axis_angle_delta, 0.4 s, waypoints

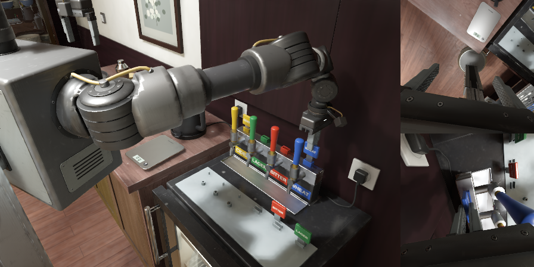R 617 -526 222, 1 0 -100, -92 39 0, 8. L 384 185 559, 0 0 -100, 0 -100 0, 110. Base. Camera -229 -616 766, 72 45 -53, 50 -86 -4

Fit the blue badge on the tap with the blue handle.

right position: 0.0 0.0 -1.0; rotation: -0.61 0.27 -0.74 0.2; gripper: 0.5
left position: 0.0 0.0 0.0
base: 0.0 0.0 0.0
